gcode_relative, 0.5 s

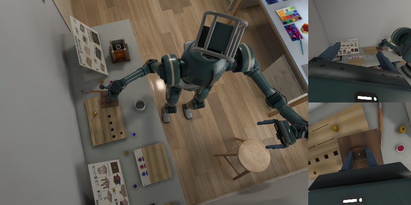R 13 -623 102, 0 -43 -90, -100 4 -2, 35. L 503 140 577, -9 -99 -7, -97 11 -24, 110. Base. Camera 561 -428 1571, -29 8 -95, 18 98 3

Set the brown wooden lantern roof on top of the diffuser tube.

T1 G91 G1 X-99.9 Y65.6 Z37.3 A4.9 B0.3 C-27.8 S25.3
